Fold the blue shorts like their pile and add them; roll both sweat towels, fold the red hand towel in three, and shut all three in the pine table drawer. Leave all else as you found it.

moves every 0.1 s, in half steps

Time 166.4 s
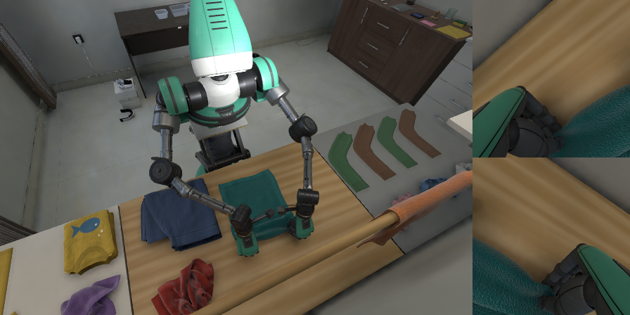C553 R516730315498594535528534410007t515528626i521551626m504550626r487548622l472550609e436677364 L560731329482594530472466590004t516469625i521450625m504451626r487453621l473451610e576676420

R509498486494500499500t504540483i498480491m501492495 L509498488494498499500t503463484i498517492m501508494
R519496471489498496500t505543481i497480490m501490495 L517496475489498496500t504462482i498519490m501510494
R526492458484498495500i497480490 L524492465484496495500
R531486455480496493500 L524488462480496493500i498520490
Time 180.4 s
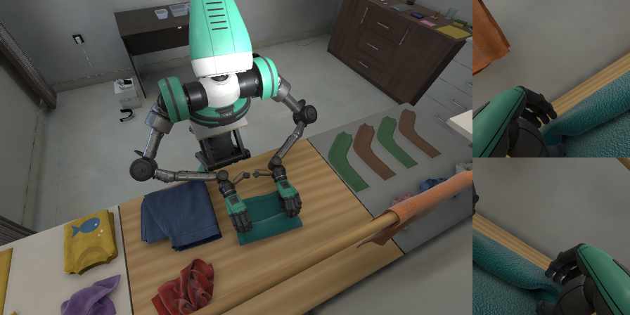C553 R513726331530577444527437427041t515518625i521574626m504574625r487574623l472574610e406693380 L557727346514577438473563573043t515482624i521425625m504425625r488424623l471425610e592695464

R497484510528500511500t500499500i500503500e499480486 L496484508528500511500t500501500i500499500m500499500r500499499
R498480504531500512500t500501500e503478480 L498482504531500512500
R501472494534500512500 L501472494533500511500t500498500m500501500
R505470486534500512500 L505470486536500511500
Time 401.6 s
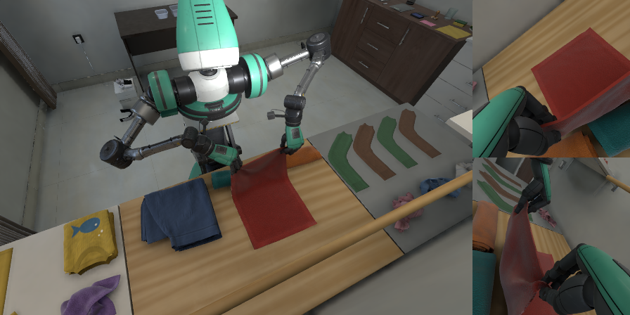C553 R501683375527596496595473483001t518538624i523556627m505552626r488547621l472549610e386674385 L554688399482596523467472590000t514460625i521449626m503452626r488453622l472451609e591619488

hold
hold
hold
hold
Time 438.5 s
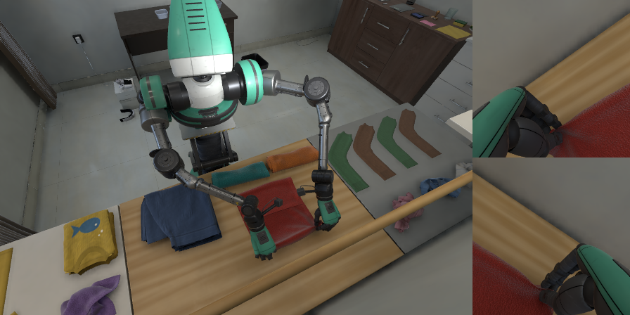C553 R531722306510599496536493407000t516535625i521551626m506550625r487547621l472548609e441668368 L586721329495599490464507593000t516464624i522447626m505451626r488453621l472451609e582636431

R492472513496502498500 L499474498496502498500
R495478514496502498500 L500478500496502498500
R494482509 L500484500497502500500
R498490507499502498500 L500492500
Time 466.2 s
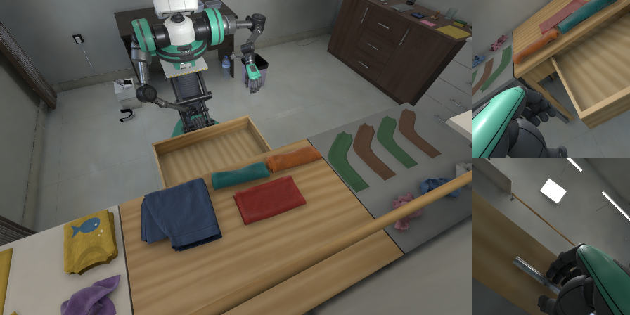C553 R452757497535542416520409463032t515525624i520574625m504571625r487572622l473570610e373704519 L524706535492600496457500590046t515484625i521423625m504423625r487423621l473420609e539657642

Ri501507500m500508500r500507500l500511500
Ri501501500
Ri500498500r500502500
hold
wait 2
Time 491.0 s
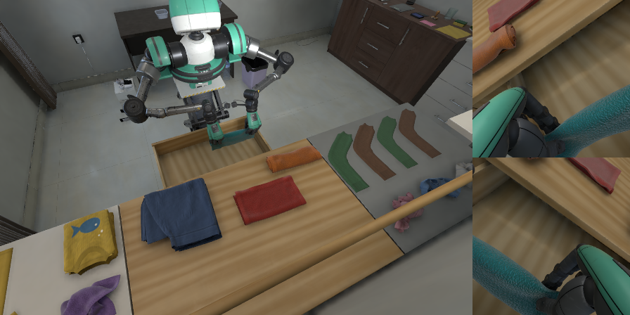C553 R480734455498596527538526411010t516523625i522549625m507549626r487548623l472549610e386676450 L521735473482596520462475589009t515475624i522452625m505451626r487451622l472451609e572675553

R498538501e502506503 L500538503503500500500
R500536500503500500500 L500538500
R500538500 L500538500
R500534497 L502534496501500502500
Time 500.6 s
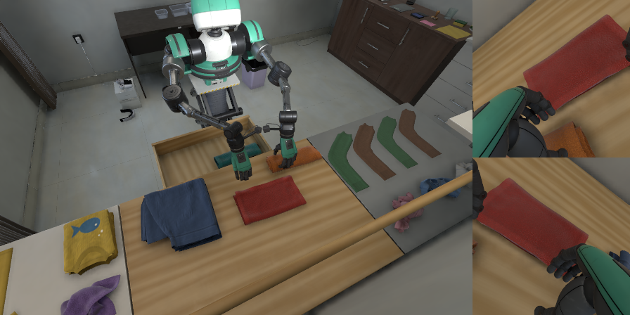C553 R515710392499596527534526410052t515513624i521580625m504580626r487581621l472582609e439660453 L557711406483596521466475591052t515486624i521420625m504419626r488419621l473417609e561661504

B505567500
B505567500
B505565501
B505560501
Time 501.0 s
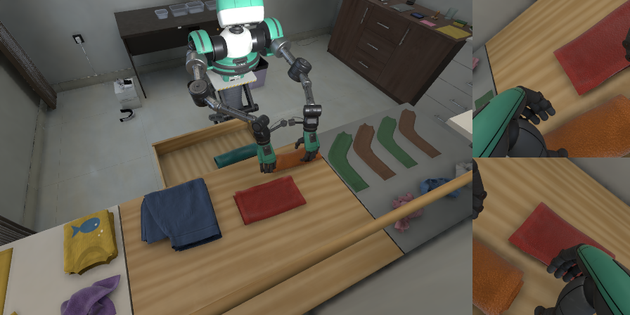C553 R542710402499596527534526410052t515513624i521580625m504580626r487581621l472582609e466660463 L584711416483596521466475591052t515486624i521420625m504419626r488419621l473417609e588661513

B504553501
B504544500
B503534500
B502523500
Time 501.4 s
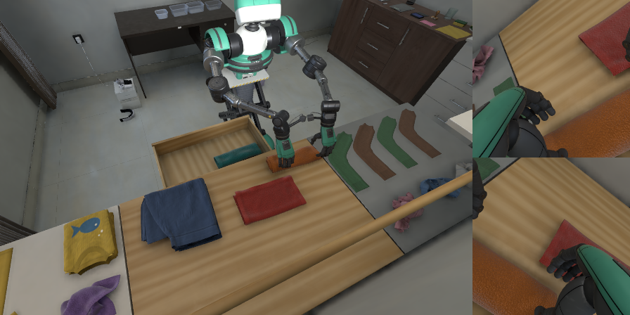C553 R561710408498596527534526410052t515513624i521580625m504580626r487581621l472582609e484660469 L603711423482596520466475591052t515486624i521420625m504419626r488419621l473417609e607661520

B500512500
hold
L494498499
hold
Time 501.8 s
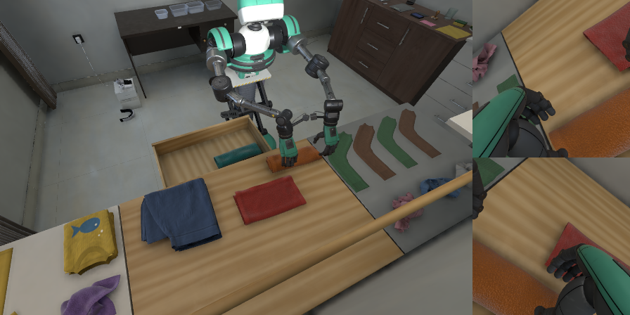C553 R563710409499596527534526410052t515513624i521580625m504580626r487581621l472582609e487660470 L605711424483596521466475591052t515486624i521420625m504419626r488419621l473417609e610661521

hold
hold
hold
hold
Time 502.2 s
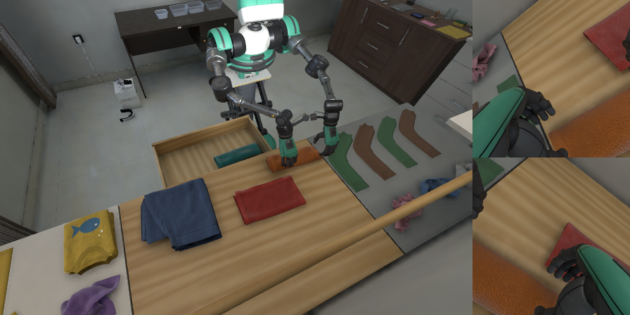C553 R563710409499596527534526410052t515513624i521580625m504580626r487581621l472582609e487660470 L606711424483596521466475591052t515486624i521420625m504419626r488419621l473417609e610661521

hold
R492522499503500500500 L493522500503500500500
R486546498 L487546499504500502500
R483558497504500502500 L484558499504500502500
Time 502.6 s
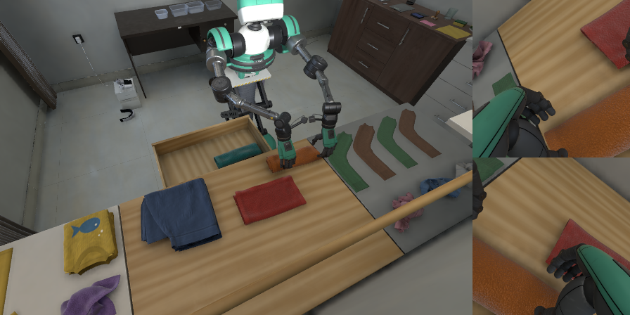C553 R562715409499596528534527410052t515513624i521580625m504580626r487581621l472582609e487662470 L604716424482596522466473590052t515486624i521420625m504419626r488419621l473417609e607662520

R483554497504500502500 L484554499504500502500
R490540500503500500500 L490542500503500500500
R496528501 L496526501
R500518503 L498518501
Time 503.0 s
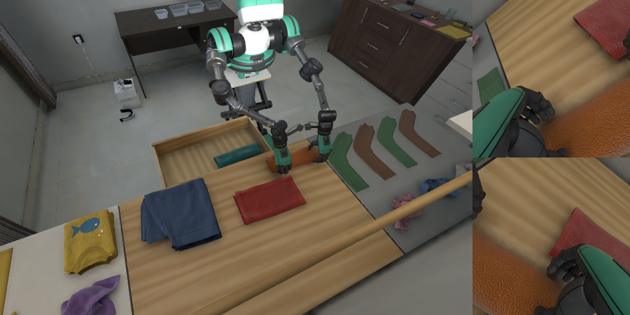C553 R559724409498595530534529411052t515513624i521580625m504580626r487581621l472582609e487666471 L602725423482595524467471590052t515486624i521420625m504419626r488419621l473417609e602665518

R500520503 L500518503
R498520501 L500520503
R498518501 L500518503
R498510501 L500510500
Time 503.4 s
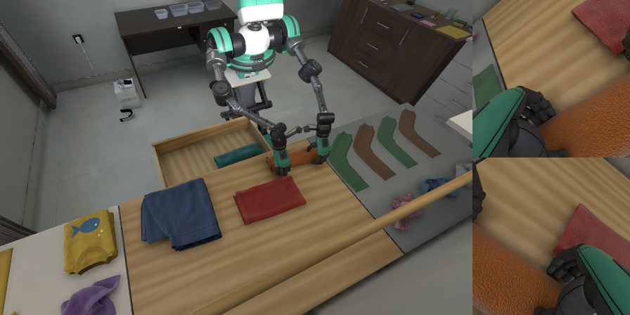C553 R559728409498595530534529411052t515513625i521580625m504580626r487581621l472582609e487667472 L602729424482595524467471590052t515487624i521420625m504419626r488419621l473417609e602666519

hold
L500500500
Rt500501500
hold
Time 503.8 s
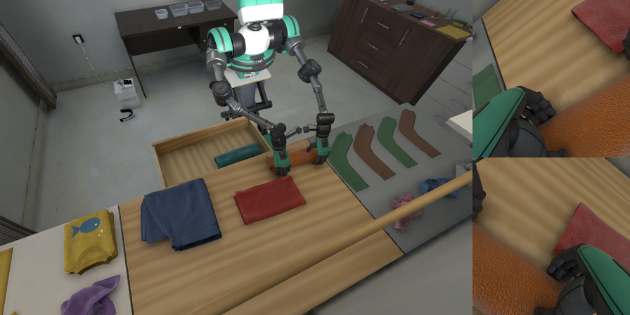C553 R559728409498595530534529411052t515513624i521580625m504580626r487581621l472582609e487668472 L602729424482595524467471590053t515487624i521420625m504419626r488419621l473417609e601666519

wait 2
Rt500505500i500495500m500495500r500495500l500494500 Lt500494500i500505500m500506500r500505500l500507500
R500502500 L500502500
Rt500505500i500495500m500495500 Li500505500r500505500l500506500
Rt500505500i500495500m500495500r500495500l500495500 Lt500495500i500505500m500506500r500505500l500506500
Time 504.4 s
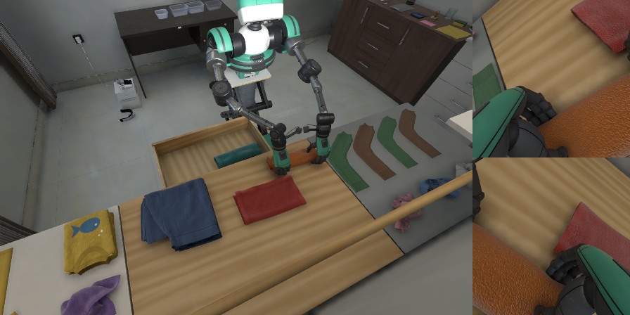C553 R559729409498595530534529411045t515515625i521575625m504575625r487576621l472577609e487668472 L602729424482595524466471590044t515484625i521425625m504425626r488425621l473424609e601666519

Ri500495500m500495500l500494500 Lm500506500r500505500l500506500
Rt500505500i500495500m500495500r500496500 Lt500495500i500504500m500506500r500505500
Rt500506500i500495500m500494500r500496500l500495500 Lt500495500i500504500m500506500r500505500l500505500
Ri500495500m500495500r500496500l500495500 Lt500494499i500504500m500506499r500505500l500505500
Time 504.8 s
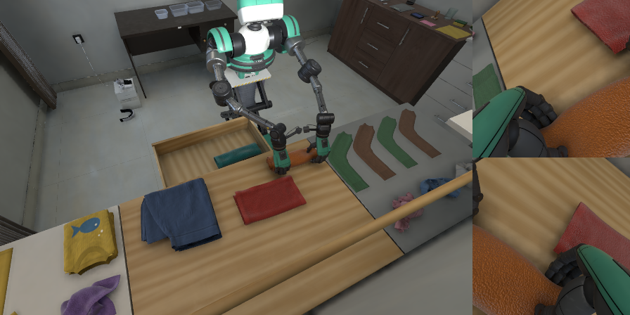C553 R559729409498595530534529411037t515517625i521569625m504568626r487570621l472570609e487668472 L602729424482595524467471590037t515483625i521430625m504433626r488431621l473431609e601666519

Rt500507500i500495500m500494500r500496500l500495500 Lt500493499i500504500m500506499r500505500
Rt500508499i500495500m500494500r500496500l500495500 Li500504500m500506500r500505500l500504500
Rt500508499i500495500m500494500r500496500l500495500 Lt499494500i500504500r500505500l500504500
Rt500504499i500495500m500494499r500496500l501495500 Li500504500m500505500r500505500l500504500
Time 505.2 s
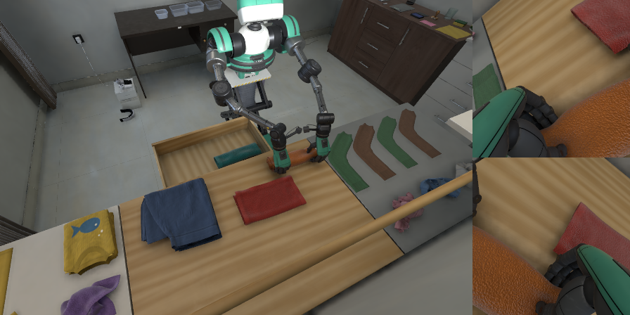C553 R559728409498595530534529411028t515520625i521563626m504562626r487565621l472564609e487668472 L602729424482595524467471590029t515481625i521435625m504438626r488437622l473436609e601666519

Ri500495500m500494500r500496500l501495500 Lt500499500i500505500m500506500r500505500l500504500
Ri500494500m500494500r500496500l500495500 Li500505500m500506500r500505500l500504500
Ri500494500m500494500r500496500l500495500 Li500505500m500506499r500505500l500504500
Ri500494500m500493499r500496500l500495500 Li500505500m500506499r500505500l500504500
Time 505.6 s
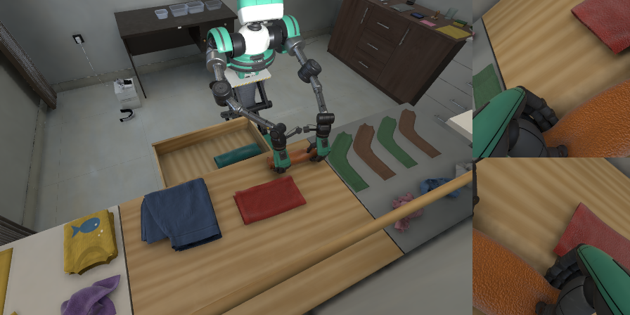C553 R559728409498595530534529411023t515519625i521557626m504557626r487561621l472557609e487668472 L602729424482595524467471590026t516483625i521440625m504444626r488443622l473441609e601666518

Ri500494500m500493499r500496500l500495500 Li500505500m500506499r500505500l500504500
Ri500493500m500493499r500496500l500495500 Li500505500m500506500r500505500l500504500
Ri500493499m500493499r500496500l500495500 Li500505500m500506500r500505500l500504500
Rt500506500i500495499m500498499r500495500l500495500 Li500505500m500506500r500505500l500504500
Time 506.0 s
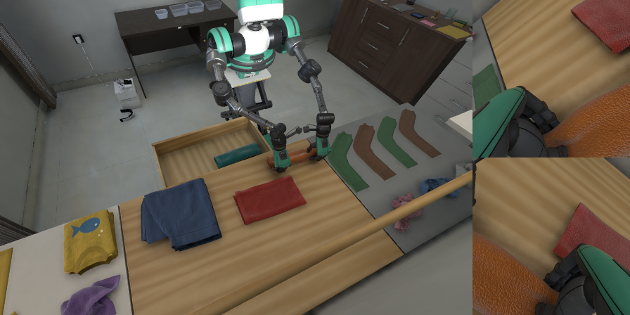C553 R559728409498595530534529411018t515517625i522551626m503551626r487556621l472551609e487668472 L602729424482595524467471590021t516483625i521446626m503449627r488449622l472446609e601666518

Rt501520496i499491496m501495497r500491500 Li500506500m500506499r500505500l500504500
Rt502534491i498485493m501491495r500492500 Li500506499l500504500
Rt504543485i497480491m501488494 Lt499491499i500502499l500504500
Lt500477496i499507497m501506497
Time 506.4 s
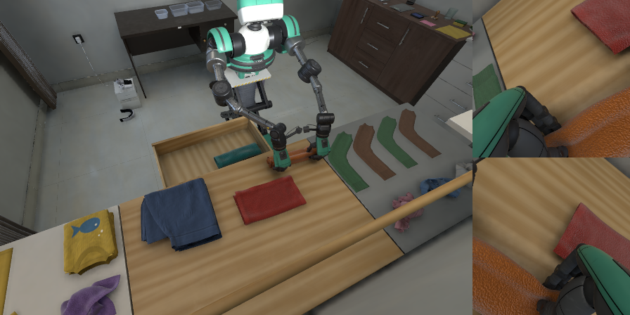C553 R559728409498595530534529411009t515523624i520547624m502548625r487548622l472549609e487668472 L601729424482595524467471590017t516483625i521451625m503452626r487452622l472451609e601666519

Rt504541485i499482491m502489495 Lt502464491i499514494m502509495l500501500
Rt504541484 Lt503456484i498517491m502511493
Rt504541484 Lt503457484i498517491
Li496516492
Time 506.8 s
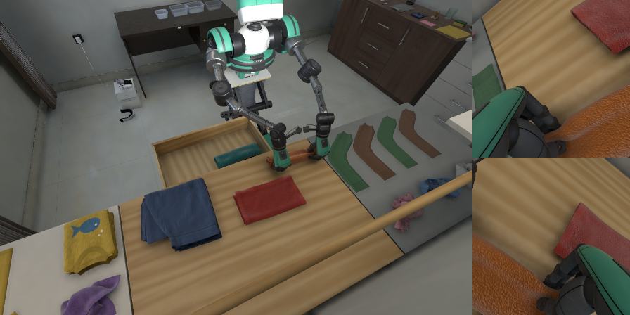C553 R559728409498595530534529411009t516525625i521548625m504549626r487548622l472549609e487668472 L601729424482595524467471590008t516475625i521452625m503452626r488453622l472451609e601666519

Rm501488494 Li497519490
R500506500 Lt503460484
L503506500
Rt504541484 Li498520490
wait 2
L503506500
R500506500
R500508500
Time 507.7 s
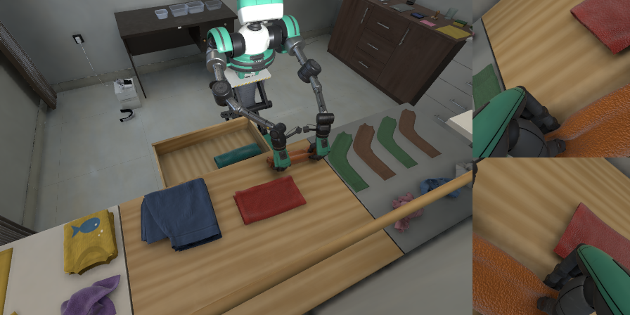C553 R559728409498595530534529411008t516525625i521549625m503548626r487548622l472549609e487668472 L601729424482595524467471590008t516475625i521452625m503452626r488453622l472451609e601666519

L503506500
hold
hold
L503508500
R500508500
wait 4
R500494500 L501494502
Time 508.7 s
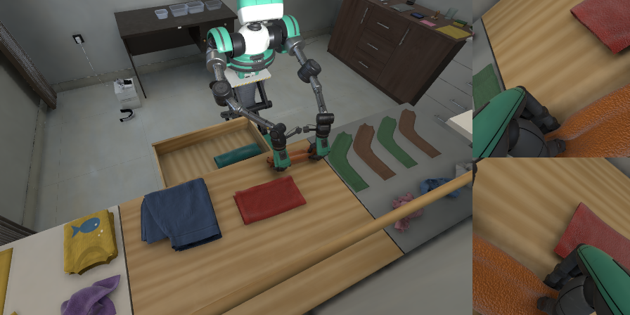C553 R559729409498595530534529411008t516525625i521549625m503548626r487548622l472549609e487668472 L601729424482595524467471590008t516475625i521452625m503452626r488453622l472451609e601666518

R500478503 L501478502
R498460507 L500460507
R497446512e477476492 L497444512
R493440520e471472491 L494440522t503460484
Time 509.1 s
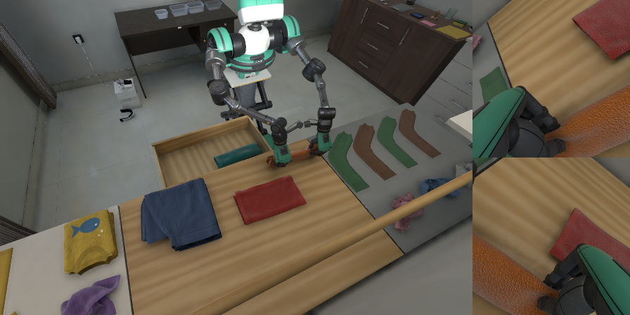C553 R559721411498595530534529410008t516526625i521549625m503548626r487548622l472549609e484665470 L601722425482595524466471590008t516474625i521452625m503452626r488453622l472451609e607666521

R489442528 L490442527
R484448536 L486448538e551492525
R483456545 L483454545
R481468549 L482468550
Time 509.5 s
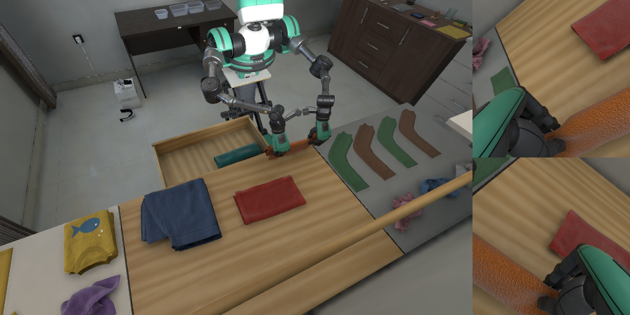C553 R556710419498596529534528410008t516526625i521550625m503548626r487548622l472549609e475661470 L598710434482596523466472590007t516474625i521452625m503452626r488453622l472451609e618665526

R480480550 L481482551501498502500
R479492553503498500500 L480492554
R480496554503496500500 L479496555503498500500
R480498554 L480498557503496500500
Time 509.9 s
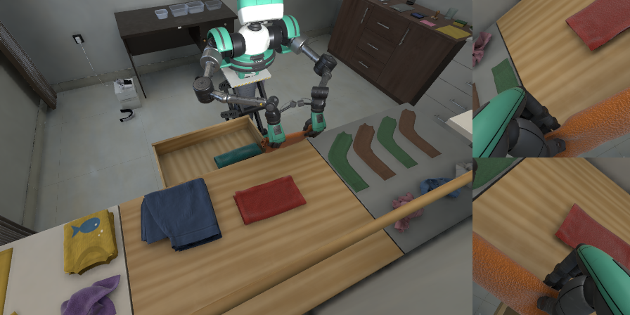C553 R552708430498595530535529411008t516526625i521550625m503548626r487548622l472549609e466662470 L593708445482595523465471589007t516474625i521452625m503452626r488453622l472451609e626667533

R480498554501496502500 L479498560
R479498555e463494507 L479498563501496502500e530506535
R478498558503496500500 L479500563
R480498557502496499500 L478500561500498500500
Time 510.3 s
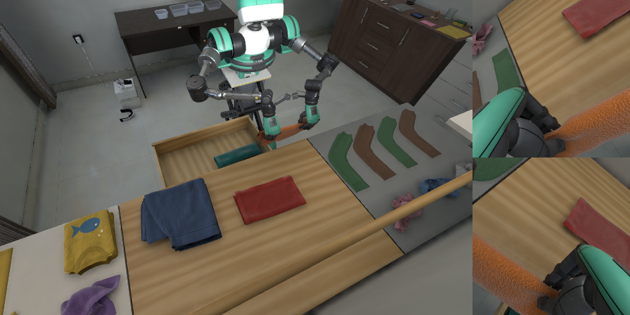C553 R547707442497595530537529412008t516526625i521550625m503548626r487548622l472549609e458661472 L589708458481595523463472588008t516474625i521452625m503452626r488453622l472451609e632669541

R480500557 L478502558502498499500
R480502554 L478502558503498500500
R480504554 L480504557
R480506554 L480508557
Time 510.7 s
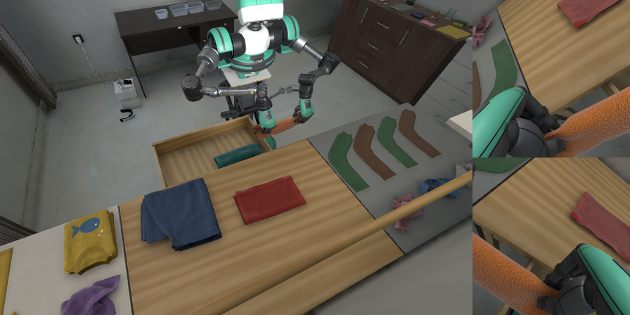C553 R543708454497596529538528412008t516526625i521550625m503548626r487548622l472549609e451662474 L585709471481595523462471588008t516474625i521452625m503452626r488453622l472451609e636671547

R480508554 L480510557
R479512553 L480514557e516504528
R481514551 L480514557
R483516547 L481514551
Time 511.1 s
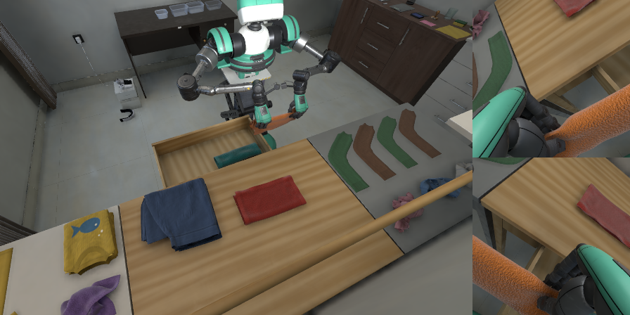C553 R539711465497595530538528412008t516526625i521550625m503548626r487548622l472549609e446663477 L580712483481595523462471588007t516474625i521452625m503452626r488453622l472451609e639672553

R485514541e483498507 L485514543
R488510531 L489512533
R492506523 L492508523
R497504512 L497504512
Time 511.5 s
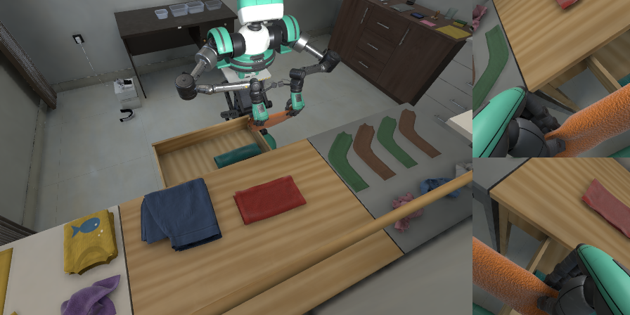C553 R537713471497595530538529412008t516526625i521550625m503548626r487548622l472549609e443663478 L578714489481595523462471588007t516474625i521452625m503452626r488453622l472451609e641674556

hold
L500500500
hold
hold
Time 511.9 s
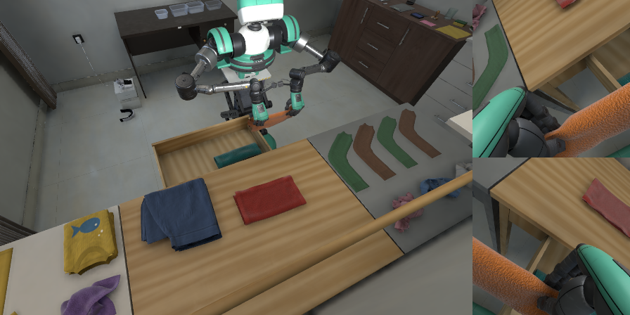C553 R537713471497595530538529412008t516526625i521550625m503548626r487548622l472549609e443663478 L578714489481595523462471588007t516474625i521452625m503452626r488453622l472451609e641674557

hold
hold
hold
hold
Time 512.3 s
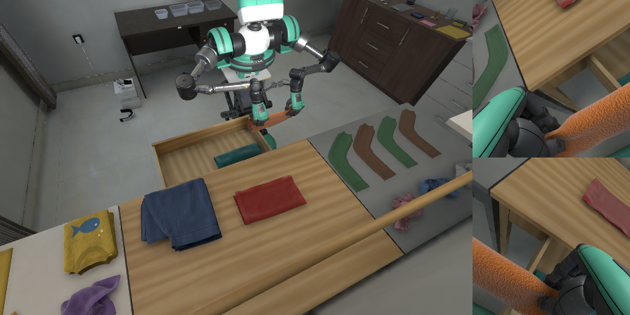C553 R537713471497595530538529412008t516526625i521550625m503548626r487548622l472549609e443663478 L578714489481595523462471588007t516474625i521452625m503452626r488453622l472451609e641674557

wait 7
B499497500
B496490500
B492481500
B488473500
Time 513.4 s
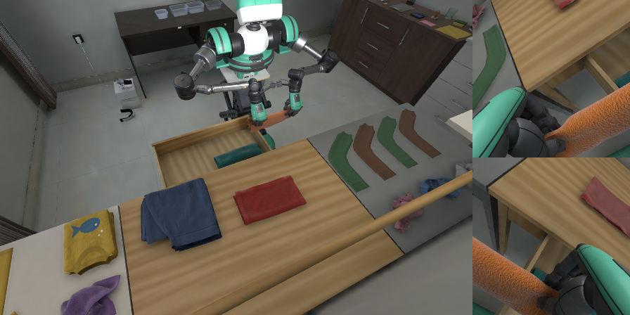C553 R534713471496595530538529412008t516526625i521550625m503548626r487548622l472549609e439663478 L575714489480595523462471588007t516474625i521452625m503452626r488453622l472451609e637674557

R491498502502498499500 B486466500
B484461500
R497500500 B482457500
B480454500
